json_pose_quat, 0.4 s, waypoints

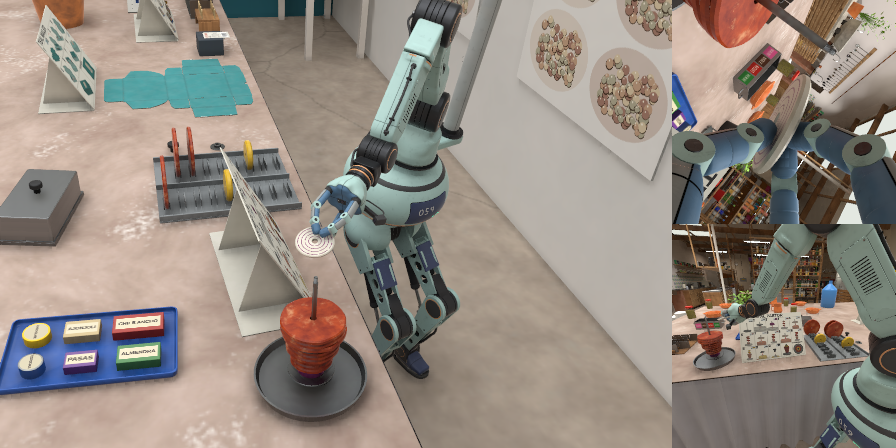R 314 -602 287, 39 -87 -30, 18 -25 95, 4, tips 0 -14 147, 8 4 145, -6 4 146. Base. Camera 1196 -1258 1060, -65 51 -56, 58 81 6
{"arm": {"position": [0.314, -0.602, 0.287], "rotation": [0.583, 0.782, 0.193, 0.108], "gripper": 0.004, "thumb": [0.000, -0.014, 0.147], "index": [0.008, 0.004, 0.145], "middle": [-0.006, 0.004, 0.146]}, "base": [0.000, 0.000, 0.000]}

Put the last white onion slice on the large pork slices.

{"arm": {"position": [0.407, -0.663, 0.303], "rotation": [0.681, 0.685, 0.185, 0.181], "gripper": 0.000, "thumb": [0.000, -0.003, 0.142], "index": [0.005, -0.003, 0.142], "middle": [-0.002, -0.004, 0.143]}}
